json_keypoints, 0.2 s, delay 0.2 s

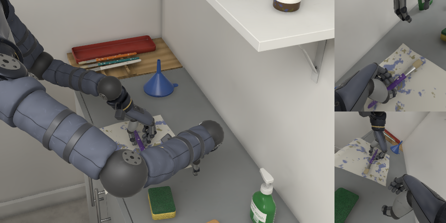R 541 -209 93, 1 2 -100, 26 96 2, 46, tips 15 17 124, 21 78 125, 4 77 125, -12 78 122, -28 80 109. L 449 10 26, -11 0 -99, -98 15 10, 19, tips 15 -30 125, 21 -64 125, 4 -64 126, -12 -64 122, -27 -66 109. Base. Camera 92 -1164 1067, 29 75 -60, 94 -35 1
{"right": {"points": [539.8, -211.3, 213.2, 532.1, -241.0, 92.7, 549.4, -177.7, 93.8], "thumb": [15.1, 16.5, 124.4], "index": [20.9, 77.5, 125.4], "middle": [4.0, 76.9, 124.9], "ring": [-12.4, 77.6, 121.7], "little": [-27.6, 80.0, 109.5]}, "left": {"points": [462.0, 10.1, 145.4, 430.2, 12.6, 28.1, 468.5, 6.9, 24.1], "thumb": [15.1, -29.9, 124.6], "index": [20.9, -63.6, 125.2], "middle": [3.8, -63.9, 125.6], "ring": [-12.4, -64.5, 121.8], "little": [-27.5, -66.4, 109.3]}, "base": [0.0, 0.0, 0.000]}

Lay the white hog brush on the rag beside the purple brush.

{"right": {"points": [539.7, -211.2, 213.3, 532.0, -241.4, 92.7, 549.4, -177.4, 93.8], "thumb": [15.2, 16.4, 124.4], "index": [20.9, 77.2, 125.6], "middle": [4.1, 77.3, 125.4], "ring": [-12.4, 78.3, 121.7], "little": [-27.5, 79.9, 109.5]}, "left": {"points": [461.0, 42.3, 185.1, 428.7, 43.3, 67.6, 471.7, 41.5, 63.7], "thumb": [15.1, -27.3, 124.5], "index": [20.9, -65.3, 125.2], "middle": [3.8, -65.9, 125.6], "ring": [-12.4, -66.4, 121.8], "little": [-27.5, -68.1, 109.3]}}
